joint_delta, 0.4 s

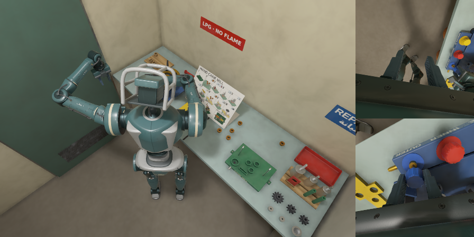R joints 84 -7 -107 65 -95 78 -51, 480 68 926, 8 -11 -99, 82 57 0, 34. L joints 118 73 -102 104 -79 102 71, 412 383 1166, 1 0 -100, 64 -77 1, 43. Torso joints 481. Base. Camera -543 -155 2153, 56 3 -83, 3 -100 -2

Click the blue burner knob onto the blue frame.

R494493498491500500499466 B500500500
